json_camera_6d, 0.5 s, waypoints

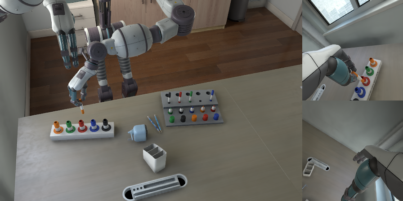R -271 -171 972, -1 71 70, 25 68 -68, 119, tips 21 -14 152, 30 130 154, 6 130 155. L -337 -7 1365, -6 74 67, 56 -54 64, 9, tips 20 -45 153, 30 -71 155, 6 -78 154. Camera 1932, 1 -71 -70
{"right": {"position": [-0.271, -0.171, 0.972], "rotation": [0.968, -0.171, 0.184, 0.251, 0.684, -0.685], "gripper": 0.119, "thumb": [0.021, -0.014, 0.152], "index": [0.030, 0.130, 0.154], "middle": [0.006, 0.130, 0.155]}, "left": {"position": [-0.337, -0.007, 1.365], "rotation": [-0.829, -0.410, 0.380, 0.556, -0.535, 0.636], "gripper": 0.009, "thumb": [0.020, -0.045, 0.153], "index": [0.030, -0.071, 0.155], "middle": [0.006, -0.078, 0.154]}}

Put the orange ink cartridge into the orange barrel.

{"right": {"position": [-0.271, -0.171, 0.971], "rotation": [0.968, -0.172, 0.183, 0.251, 0.683, -0.686], "gripper": 0.119, "thumb": [0.021, -0.014, 0.152], "index": [0.030, 0.130, 0.154], "middle": [0.006, 0.130, 0.155]}, "left": {"position": [-0.468, 0.032, 1.346], "rotation": [-0.829, -0.407, 0.382, 0.555, -0.529, 0.641], "gripper": 0.000, "thumb": [0.022, -0.049, 0.152], "index": [0.030, -0.066, 0.153], "middle": [0.006, -0.078, 0.154]}}
